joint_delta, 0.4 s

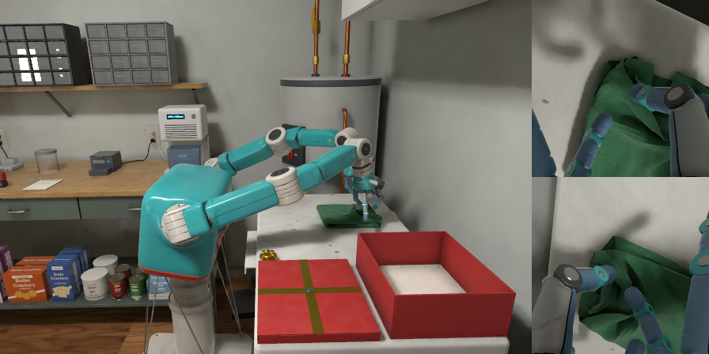R joints 119 24 -77 36 97 -89 -119, 666 -64 76, 28 7 -96, -89 38 -23, 16, tips 0 -15 122, 88 0 115, 0 14 122, -91 0 113. L joints 128 25 -106 40 -57 79 15, 663 73 80, 29 -4 -96, 89 -36 29, 27, tips 0 21 123, 96 0 108, 0 -20 123, -96 0 108. Torso joints 215. Base. Camera 362 -1201 529, -4 96 -29, 100 4 -2

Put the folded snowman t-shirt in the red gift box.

R507499505493503487496511t500495501i509500492m500505501r495500496 L506499504490504517495499t500501500i500500500m500500500r500500500 B500500500
